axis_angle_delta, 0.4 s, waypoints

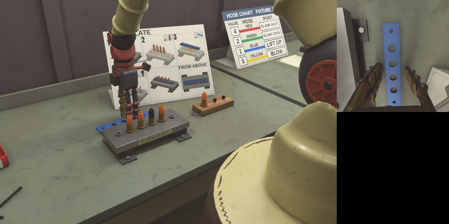R 663 -247 889, 0 0 -100, 94 -34 0, 56. Base. Camera 34 384 1392, 51 -71 -49, -81 -58 0

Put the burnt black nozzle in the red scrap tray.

position: -1.2 0.3 6.7; rotation: -0.08 -0.48 -0.87 22.4; gripper: 4.2
